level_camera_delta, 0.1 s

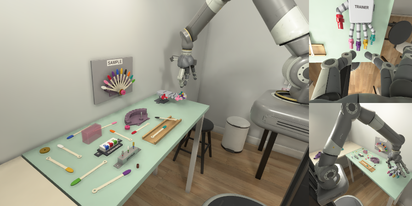R 198 262 1025, 4 100 7, 54 -8 84, 24, tips 0 -25 176, 30 120 161, 0 22 178, -30 120 161. Camera 423, 2 37 93, 100 -6 0

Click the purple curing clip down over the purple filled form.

R502456498502500498497t500501500i500505496m500499500r500504496
